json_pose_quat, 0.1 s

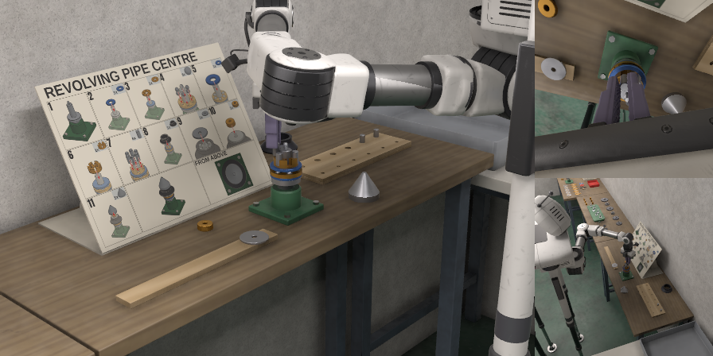R 643 96 997, 1 0 -100, 50 -87 0, 11. Base. Camera -402 1193 1524, 65 -67 -37, -72 -69 -2
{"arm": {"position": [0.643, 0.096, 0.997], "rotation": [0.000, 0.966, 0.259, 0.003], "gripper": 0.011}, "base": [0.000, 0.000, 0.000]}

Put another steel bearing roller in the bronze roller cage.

{"arm": {"position": [0.643, 0.096, 0.993], "gripper": 0.007}}
